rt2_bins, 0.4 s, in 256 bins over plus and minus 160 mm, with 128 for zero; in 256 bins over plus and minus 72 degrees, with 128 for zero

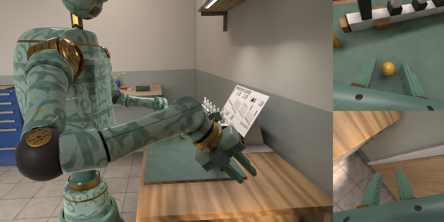R 524 -388 168, 68 1 -73, 70 -32 65, 28. L 449 279 41, 58 -34 -74, -51 -86 0, 45. Base. Camera 319 -891 455, 4 97 -23, 100 -5 -3

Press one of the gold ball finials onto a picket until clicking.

0 128 128 128 128 128 128 190 128 128 129 128 128 128 230 128 128 128
